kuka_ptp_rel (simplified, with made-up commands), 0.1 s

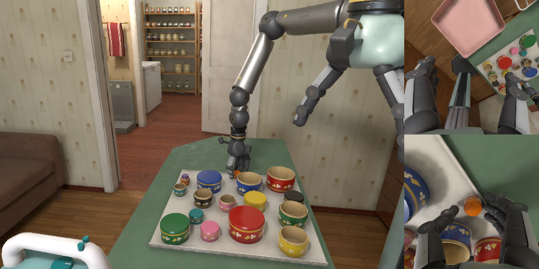R joints 39 92 -100 94 -29 -3 -102, 217 -602 35, -1 0 -100, -97 -22 1, 48, tips 0 -34 145, 23 32 147, 0 32 147, -23 32 147. L joints 123 -10 -118 69 -70 41 -101, 555 -85 440, 0 0 -100, 0 -100 0, 126, tips 0 76 145, 23 -74 147, 0 -74 147, -23 -74 147. Torso joints 899. Base. Camera 932 54 564, -59 -73 -36, -78 63 0

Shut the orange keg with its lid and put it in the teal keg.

R: GRIP(43.3)
R: SET_index({index_x 0.0, index_y 1.5, index_z 0.0})
R: SET_middle({middle_x 0.0, middle_y 2.5, middle_z 0.0})
R: SET_ring({ring_x 0.0, ring_y 1.5, ring_z 0.0})
L: PTP_REL {A1 -0.01, A2 -0.04, A3 -0.03, A4 -0.06, A5 0.00, A6 0.03, A7 -0.02}
